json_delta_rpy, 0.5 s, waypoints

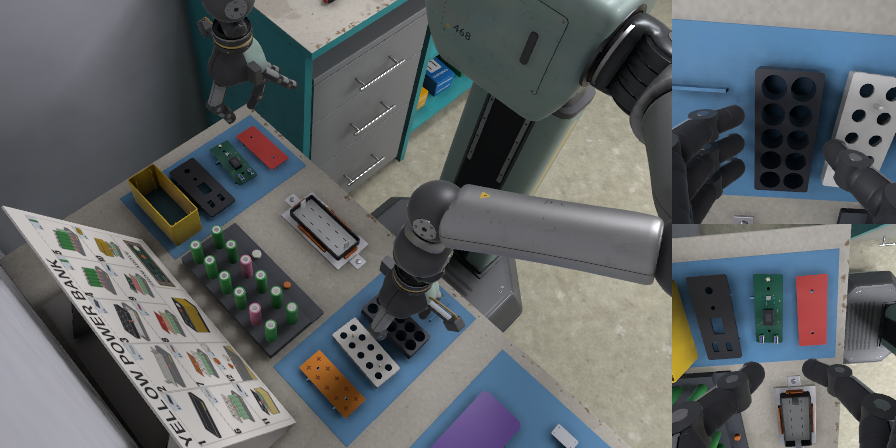R 437 -261 158, 0 1 -100, -100 0 0, 28, tips 0 -24 145, 23 99 132, 0 22 147, -23 99 132. L 469 164 38, 0 0 -100, 100 -1 0, 59, tips 0 39 145, 23 -38 147, 0 -38 146, -23 -38 147. Base. Camera 853 336 968, -40 -34 -85, -72 69 6

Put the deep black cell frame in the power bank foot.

{"right": {"position": {"x": 0.2, "y": 0.2, "z": 0.0}, "thumb": {"thumb_x": 0.0, "thumb_y": 0.2, "thumb_z": -0.4}, "index": {"index_x": 0.0, "index_y": 3.9, "index_z": -2.9}, "middle": {"middle_x": 0.0, "middle_y": 0.5, "middle_z": -0.6}, "ring": {"ring_x": 0.0, "ring_y": 3.9, "ring_z": -2.9}}, "left": {"position": {"x": 0.6, "y": 0.1, "z": -16.9}, "rotation": {"roll": -0.1, "pitch": 0.0, "yaw": -0.1}, "grip": 0.46, "thumb": {"thumb_x": 0.0, "thumb_y": -0.5, "thumb_z": 0.0}, "index": {"index_x": 0.0, "index_y": 1.5, "index_z": 0.0}, "middle": {"middle_x": 0.0, "middle_y": 1.5, "middle_z": 0.0}, "ring": {"ring_x": 0.0, "ring_y": 1.5, "ring_z": 0.0}}, "base": {"forward": -0.1, "left": -0.1, "turn_left": 0.0}}
